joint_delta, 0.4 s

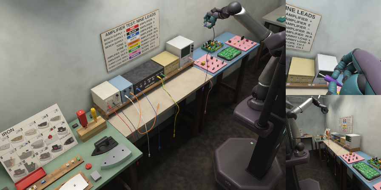R joints 19 -4 46 55 -26 82 49, 454 146 1362, 32 16 -93, 89 -40 24, 0, tips 18 35 106, 19 55 108, 6 45 63, -10 42 56, -22 42 51. Torso joints 547. Base. Camera -464 1393 2113, 60 -46 -65, -65 -76 -6

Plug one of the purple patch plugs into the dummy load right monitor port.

R514503470649566491650500t501505498i501494497m500499500r500500500l501499501 B500500500
